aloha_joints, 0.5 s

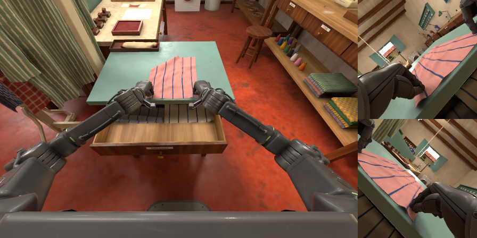R joints 41 31 -55 102 3 -56 54, 612 -82 813, 45 8 -89, 87 17 45, 0, tips 13 40 105, 21 41 105, 5 40 106, -9 36 47, -18 35 43. L joints 40 39 -54 104 7 -51 53, 613 132 812, 45 -9 -89, -87 17 -46, 0, tips 12 -38 103, 20 -39 105, 4 -40 106, -8 -36 47, -19 -35 43. Torso joints 625. Base. Head 0 54. Camera 125 1 1285, 58 0 -81, 0 -100 0
[0.700, 0.678, -0.937, 1.818, 0.124, -0.892, 0.934, 0.00, 0.012, -0.038, 0.103, 0.020, -0.039, 0.105, 0.004, -0.040, 0.106, -0.008, -0.036, 0.047, -0.019, -0.035, 0.043, 0.715, 0.540, -0.958, 1.788, 0.051, -0.983, 0.938, 0.00, 0.013, 0.040, 0.105, 0.021, 0.041, 0.105, 0.005, 0.040, 0.106, -0.009, 0.036, 0.047, -0.018, 0.035, 0.043, 0.625, 0.000, 0.000, 0.000, 0.000, 0.950]

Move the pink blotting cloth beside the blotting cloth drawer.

[0.683, 0.675, -0.930, 1.844, 0.095, -0.929, 0.956, 0.00, 0.014, -0.045, 0.100, 0.018, -0.034, 0.102, 0.005, -0.035, 0.103, -0.009, -0.036, 0.047, -0.018, -0.035, 0.043, 0.700, 0.537, -0.954, 1.812, 0.023, -1.019, 0.957, 0.00, 0.014, 0.051, 0.101, 0.018, 0.034, 0.102, 0.004, 0.033, 0.103, -0.009, 0.036, 0.047, -0.018, 0.035, 0.043, 0.625, 0.000, 0.000, 0.000, 0.002, 0.950]
